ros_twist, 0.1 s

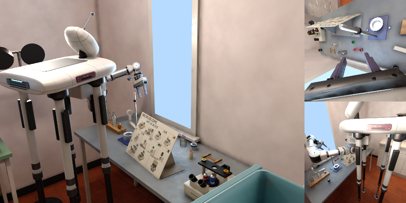R 682 -41 327, -31 -46 -83, 3 87 -49, 55. Base. Camera -1048 -1346 1026, 77 54 -33, 57 -82 -3

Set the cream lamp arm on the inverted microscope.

twist: {linear: {x: 0.000, y: 0.000, z: 0.000}, angular: {x: 0.00, y: 0.00, z: 0.00}}
gripper: {position: 0.055}
cmd_vel: {linear: {x: 0.037, y: 0.115}, angular: {z: 0.00}}
